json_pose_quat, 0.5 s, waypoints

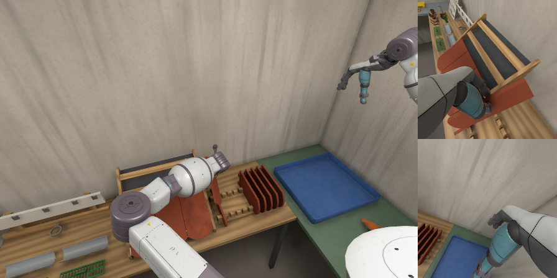R 722 -381 763, 0 0 -100, 100 0 0, 119, tips 21 -14 152, 30 130 154, 6 130 155. L 768 258 300, 45 -35 -82, -3 -92 38, 7, tips 21 -46 153, 31 -72 154, 6 -75 154. Base. Camera -30 324 1182, 79 -7 -61, -13 -99 -5
{"right": {"position": [0.722, -0.381, 0.763], "rotation": [0.000, -0.706, -0.708, 0.000], "gripper": 0.119, "thumb": [0.021, -0.014, 0.152], "index": [0.030, 0.130, 0.154], "middle": [0.006, 0.130, 0.155]}, "left": {"position": [0.768, 0.258, 0.300], "rotation": [0.191, 0.953, 0.030, 0.231], "gripper": 0.007, "thumb": [0.021, -0.046, 0.153], "index": [0.031, -0.072, 0.154], "middle": [0.006, -0.075, 0.154]}, "base": [0.000, 0.000, 0.000]}

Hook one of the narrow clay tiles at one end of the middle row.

{"right": {"position": [0.721, -0.381, 0.764]}, "left": {"position": [0.775, 0.359, 0.279], "rotation": [0.335, 0.907, -0.008, 0.256], "gripper": 0.000, "thumb": [0.025, -0.074, 0.141], "index": [0.029, -0.054, 0.147], "middle": [0.006, -0.068, 0.151]}}
